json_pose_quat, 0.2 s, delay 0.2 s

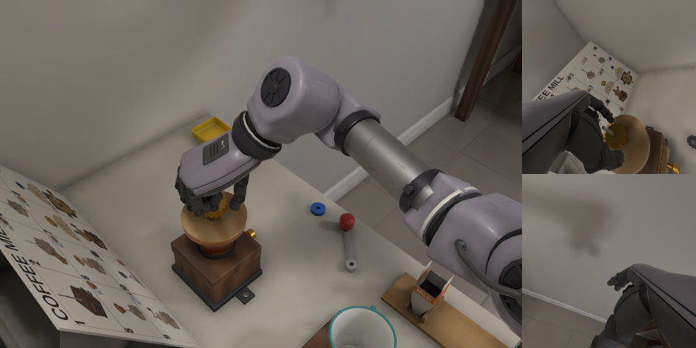R 486 -386 1169, 0 0 -100, 100 0 0, 96, tips 15 -12 123, 26 105 124, 5 106 125, -16 106 122, -40 102 103. L 345 431 936, 0 0 -100, -47 -88 0, 30, tips 15 -16 124, 23 -77 126, 5 -43 74, -11 -40 66, -27 -38 59. Base. Camera -80 621 1455, 60 -38 -70, -52 -85 2
{"right": {"position": [0.486, -0.386, 1.169], "rotation": [0.000, 0.707, 0.707, 0.000], "gripper": 0.096, "thumb": [0.015, -0.012, 0.123], "index": [0.026, 0.105, 0.124], "middle": [0.005, 0.106, 0.125], "ring": [-0.016, 0.106, 0.122], "little": [-0.040, 0.102, 0.103]}, "left": {"position": [0.345, 0.431, 0.936], "rotation": [0.000, 0.971, -0.240, 0.002], "gripper": 0.030, "thumb": [0.015, -0.016, 0.124], "index": [0.023, -0.077, 0.126], "middle": [0.005, -0.043, 0.074], "ring": [-0.011, -0.040, 0.066], "little": [-0.027, -0.038, 0.059]}, "base": [0.000, 0.000, 0.000]}

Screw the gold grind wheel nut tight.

{"right": {"position": [0.487, -0.386, 1.170]}, "left": {"position": [0.344, 0.427, 0.936], "rotation": [0.000, 0.992, 0.129, -0.002], "gripper": 0.024, "thumb": [0.015, -0.020, 0.124], "index": [0.023, -0.073, 0.126], "middle": [0.005, -0.043, 0.073], "little": [-0.027, -0.038, 0.058]}}
